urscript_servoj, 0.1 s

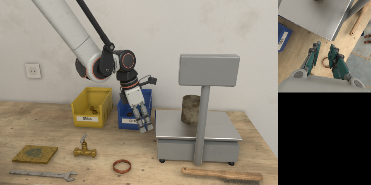R joints -48 34 146 -10 75 -147, 478 434 152, 30 9 -95, 27 -96 0, 34. Torso joints 260. Camera 537 -330 573, -10 93 -36, 99 10 0
servoj([-0.8349, 0.6013, 2.5442, -0.1693, 1.3008, -2.5598])
rq_move(183)
set_torso([0.260])

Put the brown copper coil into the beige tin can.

servoj([-0.8084, 0.6348, 2.6192, -0.0931, 1.4133, -2.6018])
rq_move(252)
